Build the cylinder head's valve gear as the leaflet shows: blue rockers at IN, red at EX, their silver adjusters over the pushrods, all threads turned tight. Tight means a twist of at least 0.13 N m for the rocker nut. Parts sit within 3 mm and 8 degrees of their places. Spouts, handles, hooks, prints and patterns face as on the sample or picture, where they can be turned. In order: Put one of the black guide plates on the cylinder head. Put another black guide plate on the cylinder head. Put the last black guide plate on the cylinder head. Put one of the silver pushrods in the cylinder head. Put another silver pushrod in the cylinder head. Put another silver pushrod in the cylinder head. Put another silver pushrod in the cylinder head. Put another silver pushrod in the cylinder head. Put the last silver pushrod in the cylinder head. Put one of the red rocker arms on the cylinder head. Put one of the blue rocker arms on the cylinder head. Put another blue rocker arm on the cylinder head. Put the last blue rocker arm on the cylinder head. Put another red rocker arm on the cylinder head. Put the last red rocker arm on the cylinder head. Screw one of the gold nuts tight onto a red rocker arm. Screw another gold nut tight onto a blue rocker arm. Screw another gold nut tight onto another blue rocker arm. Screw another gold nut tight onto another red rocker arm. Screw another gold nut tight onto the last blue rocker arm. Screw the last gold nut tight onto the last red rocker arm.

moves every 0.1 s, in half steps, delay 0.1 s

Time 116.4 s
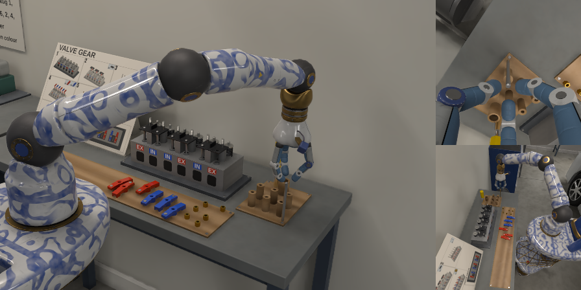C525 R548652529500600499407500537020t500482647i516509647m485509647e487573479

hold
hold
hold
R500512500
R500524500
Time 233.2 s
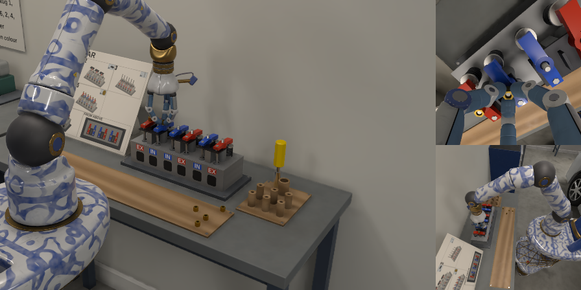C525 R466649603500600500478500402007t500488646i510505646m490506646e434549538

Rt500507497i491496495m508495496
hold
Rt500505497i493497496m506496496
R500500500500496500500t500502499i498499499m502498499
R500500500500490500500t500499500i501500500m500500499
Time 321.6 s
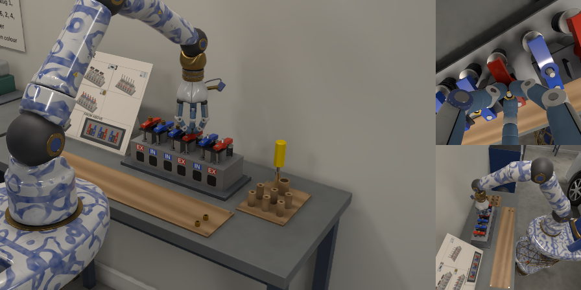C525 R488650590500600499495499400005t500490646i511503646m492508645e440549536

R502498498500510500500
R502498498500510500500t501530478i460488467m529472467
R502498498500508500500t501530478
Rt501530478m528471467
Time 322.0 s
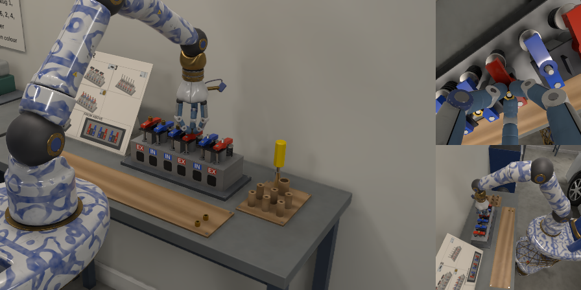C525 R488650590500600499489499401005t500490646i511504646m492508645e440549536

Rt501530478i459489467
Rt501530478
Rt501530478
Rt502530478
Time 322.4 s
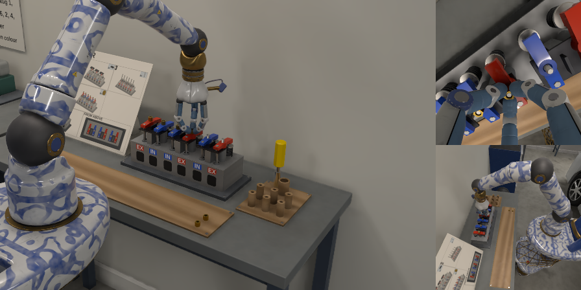C525 R488650590500600499488499401005t500490646i510504646m492507645e440549536

R500498498500502500500t502530478
R500498498500504500500t502530478
Rt502530478i459489467
Rt502530478m528471467
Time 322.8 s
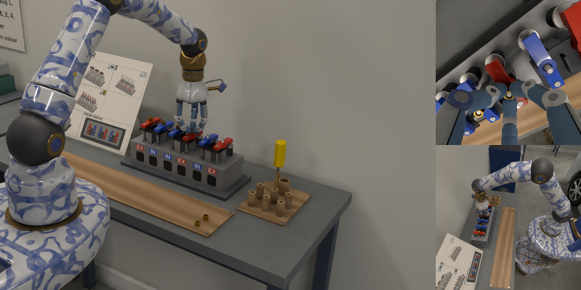C525 R488650590500600499487500401005t500490646i510504646m492507645e440549536

Rt502530478
R500498498500504500500t502530478
Rt502530478
Rt502530478i459490467m528471467
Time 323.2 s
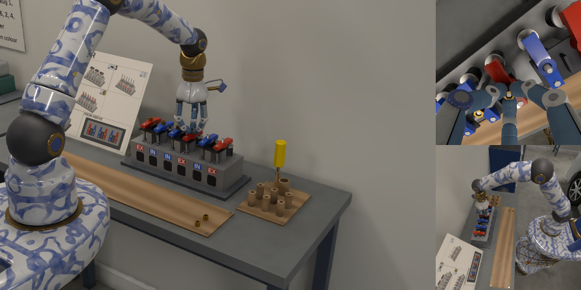C525 R488650590501600500486500401005t500490646i510504646m491507645e439548536

Rt502530478
Rt502530478
Rt502530478m528470467
Rt502530478
Rt502530478
Rt502530478
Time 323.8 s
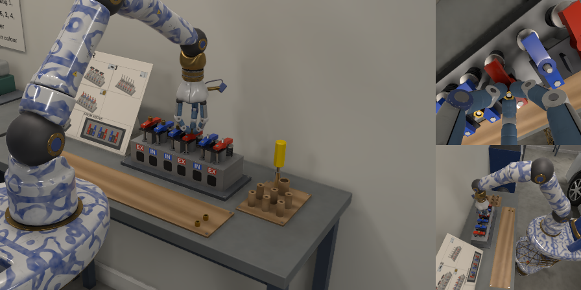C525 R488650590501600499486500401005t500490646i510505646m491506645e439548536

Rt502530478
Rt502530478
Rt501524484i466488474m526477474
Rt500509496i488497494m509491494
Rt500499500i500501500m499500500
Rt500499500i501501500m499500500
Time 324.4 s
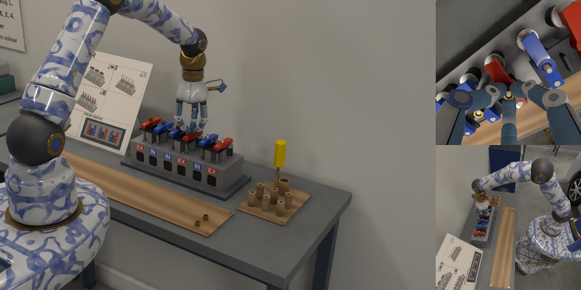C525 R488650589501600499486500401007t500489647i511505646m491507646e439548536

Rt500499500i501501500m498500500
Rt500499499i501502499m498500499
Rt500495499i504504499m495502499
Rt500492499i506506500m493503500
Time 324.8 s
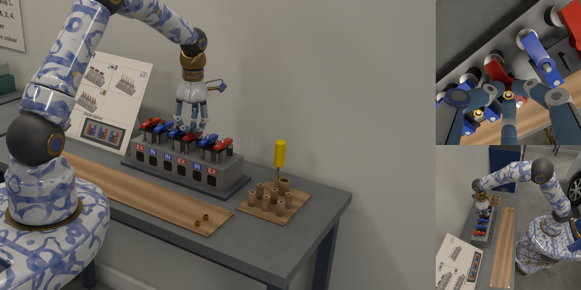C525 R488649589500600499485500401013t500485646i513507646m488508645e439548536

Ri505504501m494503501
hold
hold
Rt500500501
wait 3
R500486500t500503500i497498500m501499501
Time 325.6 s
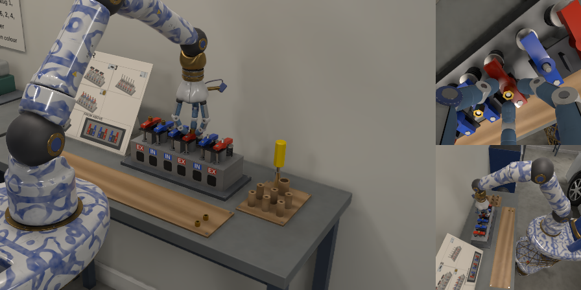C525 R488649589500600499485500401026t500479647i518511647m482511646e439548536

R500472502500494500500t500504498i496497498m503498499
R494470506500470500500t500514494i483490491m516491492
R485474509500442502500t500501500i499499500m502499500
R479484513498420500500t500507497i490495495m510494495
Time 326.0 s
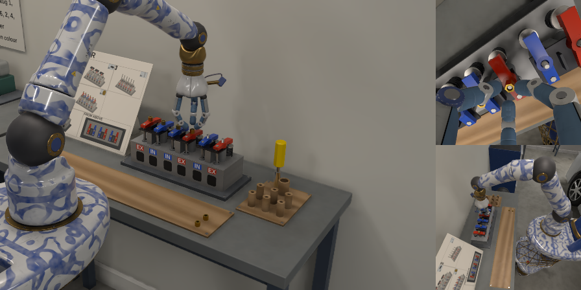C525 R487644590500600500502500400007t500487644i509505643m490506643e439547534

R475492514500406500500t500495503i507504504m494503504
R473498516500400500500i505503503
R475504514500402500500e515502491
R477510512500416502500
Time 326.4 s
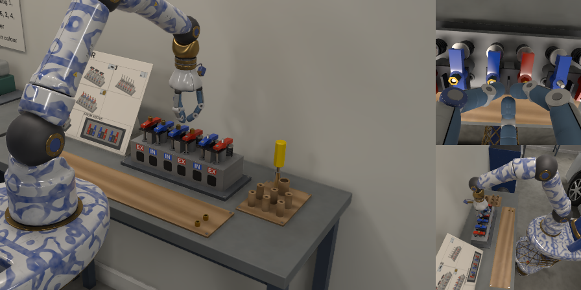C525 R481643594501600499568499426014t500484646i513507646m487508646e441546532

R483512511500432502500
R487514507500456500500
R494516504500476500500
R498516502
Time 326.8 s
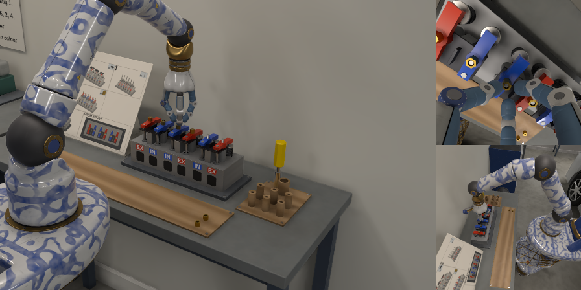C525 R478646596500600499593499463017t500483646i514508646m485508647e442547533

R500516500
R500514500
R500510500
hold
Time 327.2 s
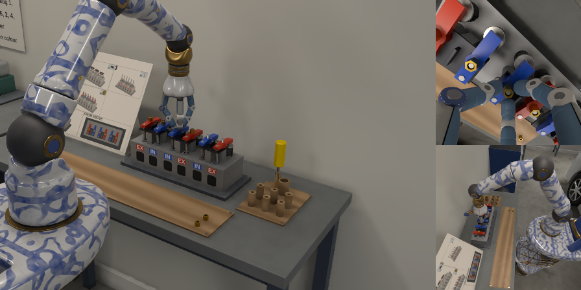C525 R478649596500600499594500465017t500483646i514508647m485508647e443548534

hold
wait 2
Rt500505500i496498500m504498500
hold
R500500500500506500500t500505500i496497500m505497500
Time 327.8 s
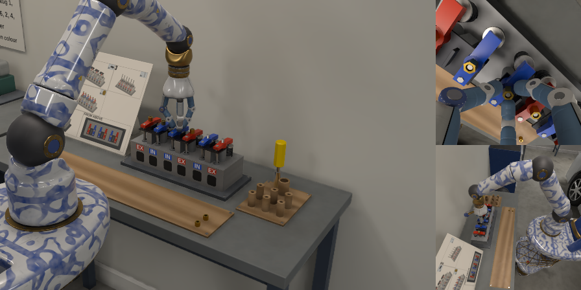C525 R478650596500600499594500465014t500485647i513508647m487508647e443548534

R500500500500512500500i496497500m505497500
R500500500500516500500t500501500i499499500m501499500
R500500500500518500500t500506497i493497496m506496496
R500502500500516500500t500511494i487494492m512493492
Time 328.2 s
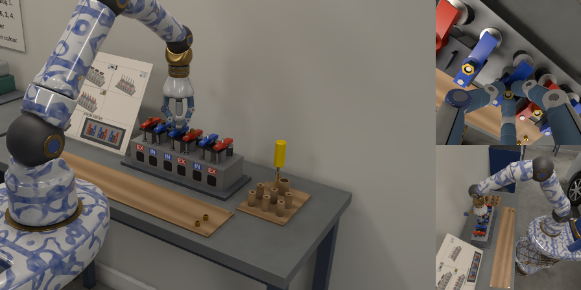C525 R478649596500600499590500456009t500487647i511506647m489507647e442548534

R500500500500514500500t500514492i483491489m516490489
R500500500500512500500t500513493
R500500500500510500500
Ri484493490m514489490
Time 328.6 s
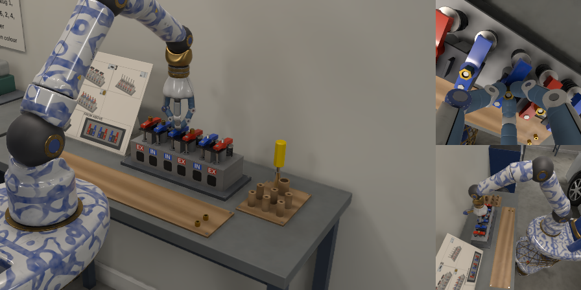C525 R478650596500600499585499447007t500489646i510505646m491507646e442548534

Ri483493490
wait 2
R500498500500502500500t500520488i474488481m522484482
Rt500529480i464482468m532478469
R500498500500504500500t500529479i464482467m533478468
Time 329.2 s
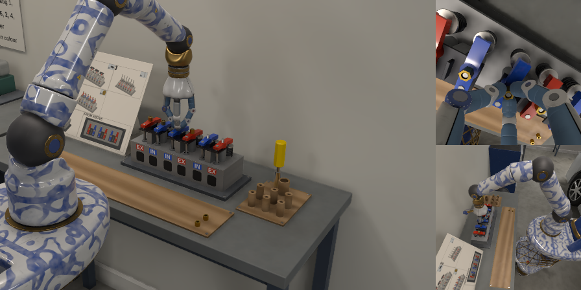C525 R478650596500600499584499445006t500489646i510505646m491507646e441548534

Rt500529479i464482467
Rm532477468
R502498500500504500500
hold
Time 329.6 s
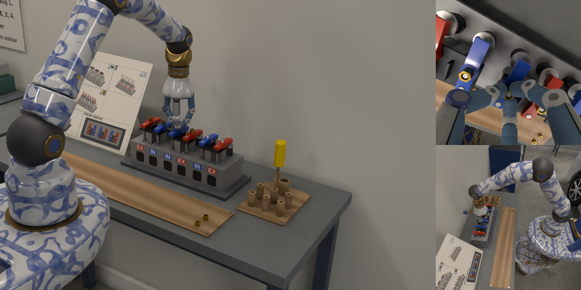C525 R478650596500600499583499444005t500490646i510504646m492507645e441548534

hold
R500498500502504500500i463484467m531476468
hold
R502498500500502500500
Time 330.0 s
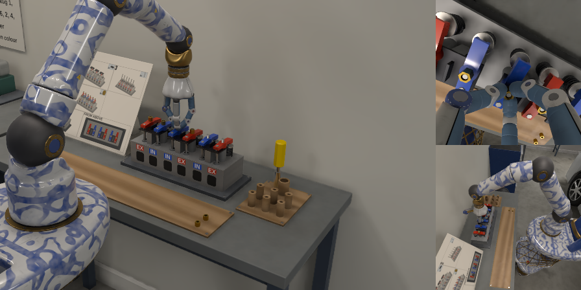C525 R478650596500600500581500442005t500490646i510504646m492507645e441548534

R502498500498502500500
R502498500500504500500
hold
R500498500500504500500m531475468
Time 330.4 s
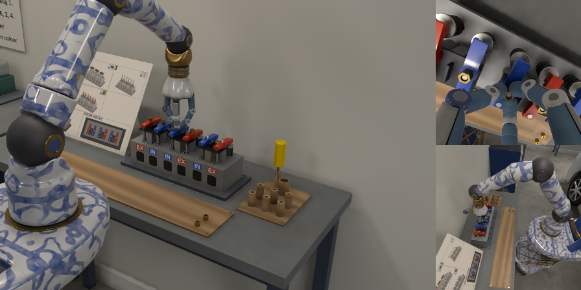C525 R478650596500600499581500441005t500490646i510504646m492507645e441548534

hold
Rt501528480i462485466m530474468
R502498500500502500500
R502498500500504500500
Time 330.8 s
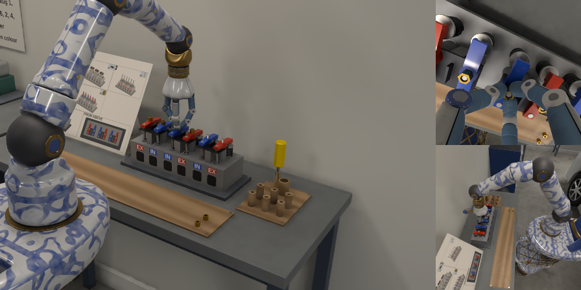C525 R478650596500600499580500440005t500490646i510504646m492507645e441548535

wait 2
R500498500500502500500
hold
R502498500500502500500
Rt501529479i462486466m529473468
hold
R500498500500502500500
R500498500500508500500
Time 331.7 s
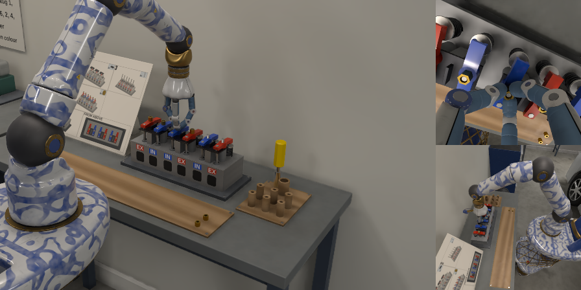C525 R478650596500600499579500439005t500490646i510504646m492507645e441548535

R502498500500514500500t501529480i461487466m529472468
R502498500500514500500t501529480
R502498500500514500500t501529479
R500498500500512500500t501529479
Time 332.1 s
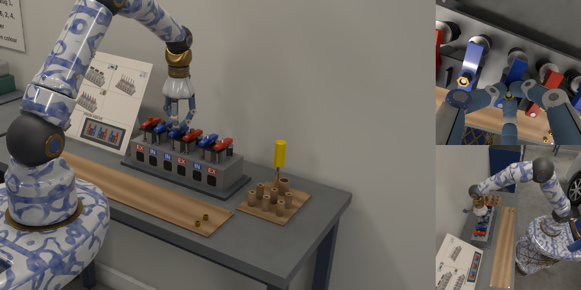C525 R478650596500600499574499433005t500489646i510504646m492507645e440548535

R500498500500512500500t501529479
R502498500500512500500t501529479m528471467
R502498500500510500500t501529479i460488466m528470467
Rt501529479
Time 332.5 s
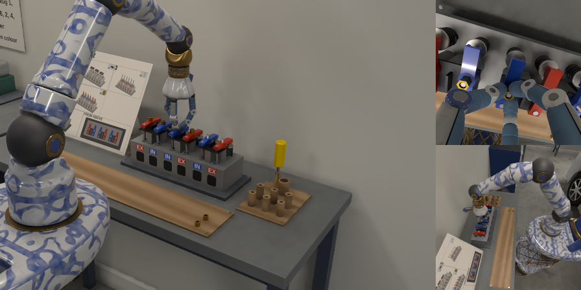C525 R478650596500600499568500427006t500489646i510503646m492508646e440548535

R500498498t501529479i461489466m528469467
Rt501529479
Rt502529479
Rt502529479i461490467
Rt502529479m528468467
Rt502529479m527468467
Rt502529479
Rt502529479
Rt502529479i460491467
Rt501523485i467490474m525474474
Rt500508496i488497494m509491494
Rt500499500i500501500m499500500
Rt500499500i500501500
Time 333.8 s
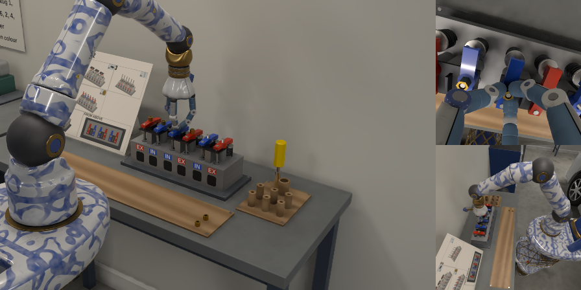C525 R478650596500600499568500426007t500488646i511503646m492508646e440548535

Rt500499500i500502500m498500500
Rt500499499i500502499m498500499
Rt500495500i504504500m494502500
Rt500492500i506507500m491502500
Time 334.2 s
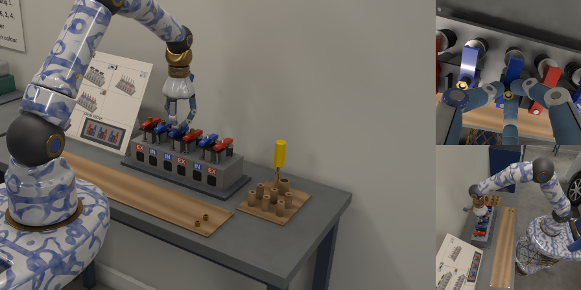C525 R478650596500600499567499426013t500485646i514505646m489510646e440548535

Rt500494500m493501501
Rt500497500
Ri501501500
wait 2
R500482500t500504500i496498500m504498500
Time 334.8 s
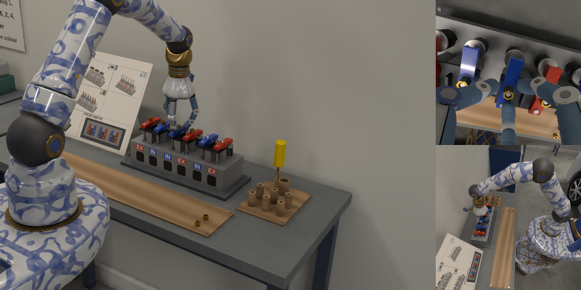C525 R478650596500600499567499426026t500479646i519511646m482511646e440548535

R502466496500496500500
R508460476500476500500t500504500m503498500
R516468451500450500500t500507497i492495496m509495496
R525492424500422500500t500501500i499499500m500499500
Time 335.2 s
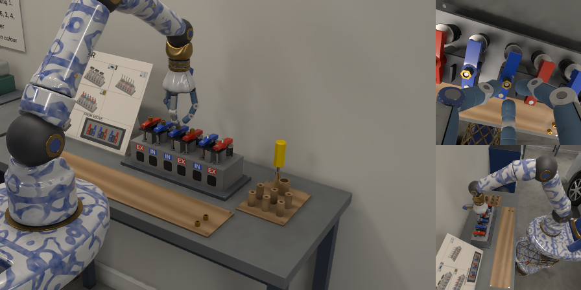C525 R479643593500600499576500435018t500483646i515509646m485509646e439544529

R533518406500404500500t500504498i494497497m506496497
R535536396500394500500t500497502i503502502m497502502
R535546396498392500500
R535552396498392500500
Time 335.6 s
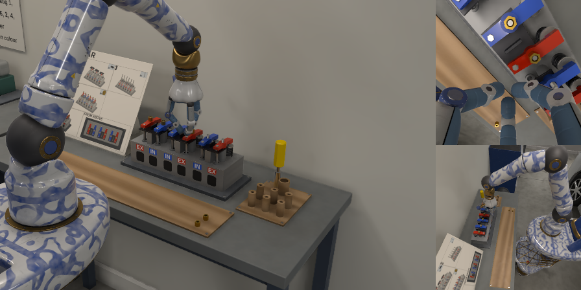C525 R486648571500600500600500503012t500485646i512507645m489507645e444540517

R536558394498390500500m498501501e542500451
R534560394500392500500
R533562400500396500500
R531560408498404500500
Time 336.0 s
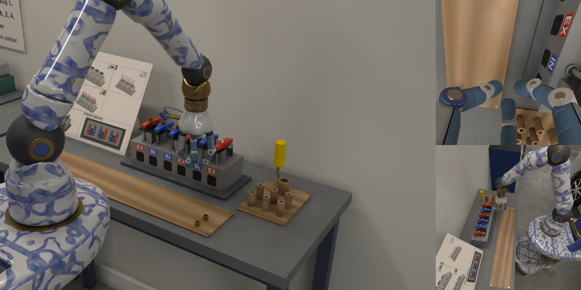C525 R493661548500600500565500576017t500483647i514508646m486508647e453541506

R528556418498414500500
R521548435500430500500
R516540451500448500500
R510530469498466500500
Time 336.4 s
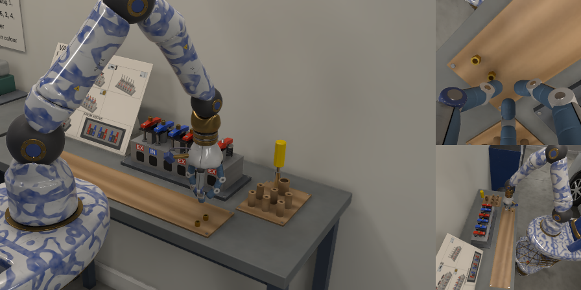C525 R498673532499600500510500599017t500483647i514508646m486508647e463545499

R507520480498480498500
R503508492
hold
R500500500500500500500
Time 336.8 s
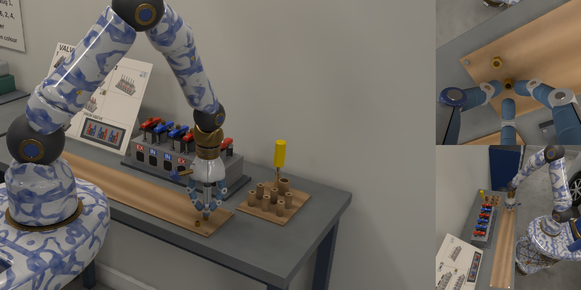C525 R499676528500600500497500600017t500483647i514508646m486508647e464546498

R500500500
hold
R500500500
R500510500500502500500
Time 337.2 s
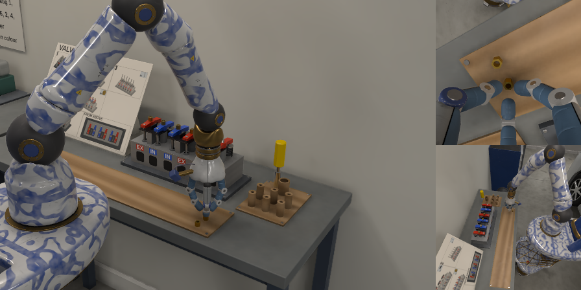C525 R499676528500600500497500600017t500483647i514508646m486508647e465546498

R500522500500504500500
R500524500
R500518500
R500510500
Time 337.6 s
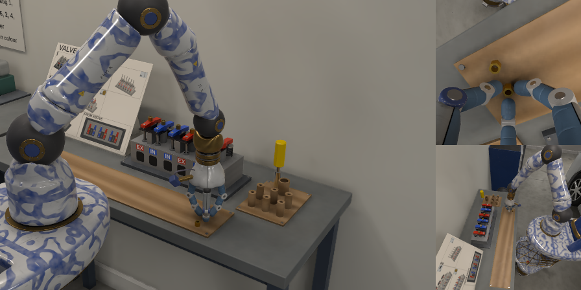C525 R499681528500600500499500600017t500483647i514508646m486508647e467549500

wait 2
Rt500503500i498499500m503498500
Rt500505500i496498500m505497500
Rt500506500
Rt500505500i496498500m505497500
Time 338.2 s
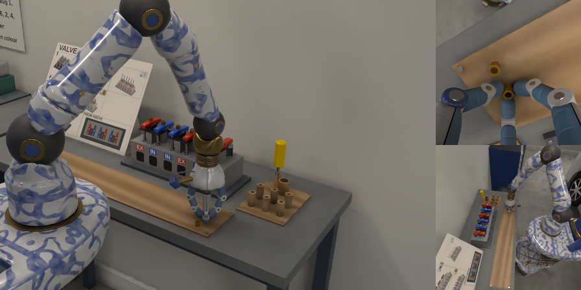C525 R499681528500600500499500600011t500486647i512507646m489506647e467549500

Rt500501499i499499499m502499499
Rt500505497i494496496m507496495
Rt500509495i489493493m512493492
Rt500511494i487492492m514492491
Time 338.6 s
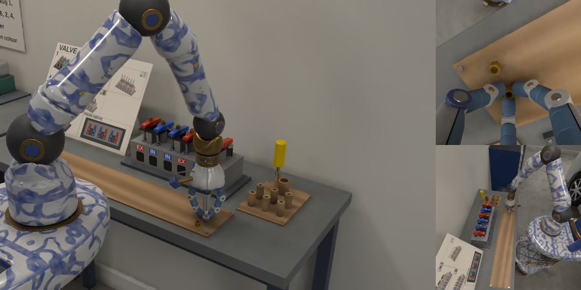C525 R499681528500600500499500600008t500488647i511506646m490506646e467549500

R500496500
R500486500i487493493
R500474504500496500500
R499456516500478500500
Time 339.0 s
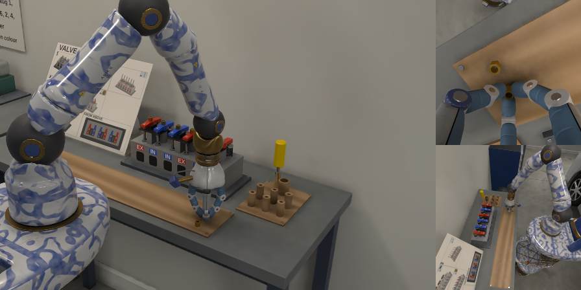C525 R499679528500600500498500600007t500489646i511506646m491506646e466548499

R500442534500456500500
R500434556500430500500
R499430572500408502500
R498434578500400500500
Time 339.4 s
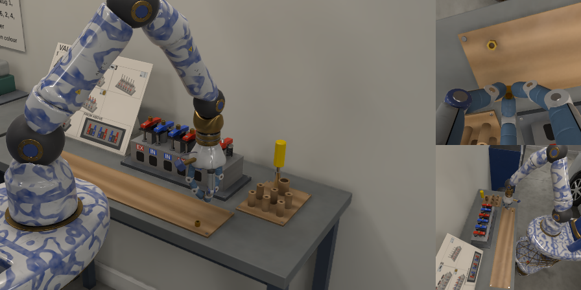C525 R499666538500600500458500591007t500489646i511506646m491506646e462544497

R498440580500396500500
R500446582500396500500e522518504
R500450582500396500500
R498454582500396500500
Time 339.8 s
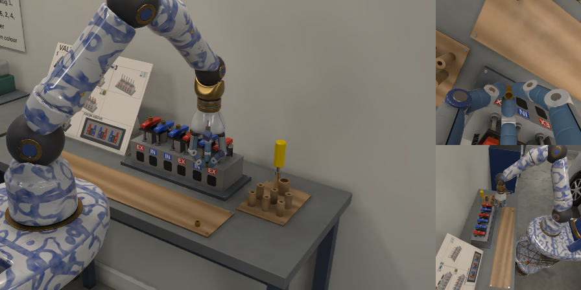C525 R499653556500600499405500533007t500489646i511506646m491506646e465547498

R498460582500398502500
R498466578500402502500
R499472572502406500500
R498484558502424500500
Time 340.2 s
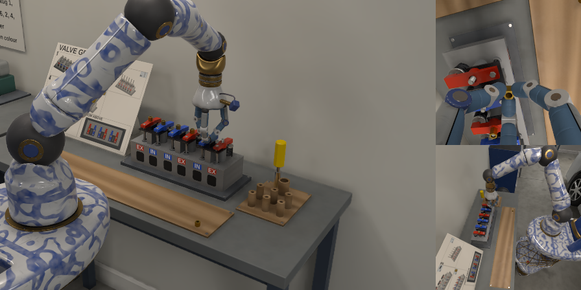C525 R499645573500600499410499457007t500489646i511506646m491506646e472554504

R499496546502440500500
R500506530502462500500
R501510516500480498500
R500508506500492498500
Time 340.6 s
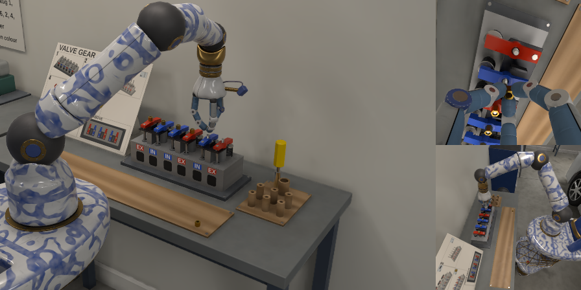C525 R499644582500600499433499426007t500489646i511506646m491506646e475559509

hold
hold
hold
R500504500502500500500
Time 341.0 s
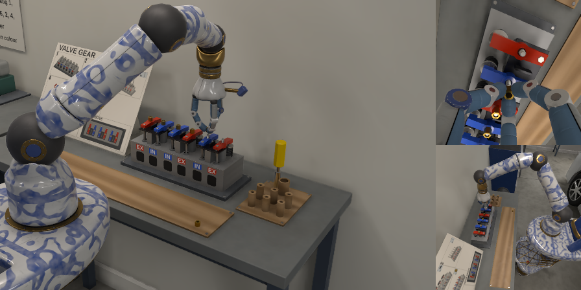C525 R499645583500600499435500424007t500489646i511506646m491506646e475559509

R500508500
R500510500m512492492
R500510500
R500512500
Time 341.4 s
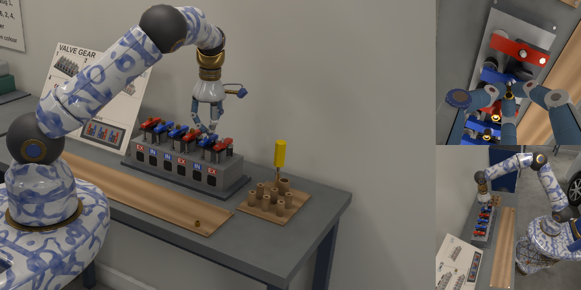C525 R499647583500600500435500424007t500489646i511506646m491505646e475560509

R500512500
hold
R500502500
hold
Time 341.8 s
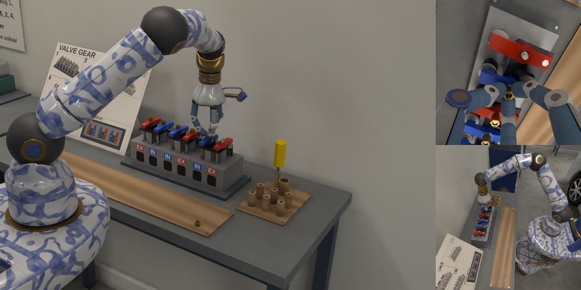C525 R499649583500600500435500424007t500489646i510506646m491505646e476560509

hold
R502500500500530502500
R502500500500566502500
R500500500500592500500e485486511
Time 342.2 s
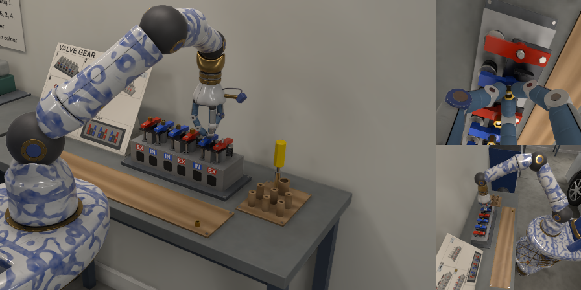C525 R499649583499600500418500442007t500489646i510506646m490506646e474559510

R500500500500606500500
R500500500500612500500
R500500500498614500500
R500500500498614502500
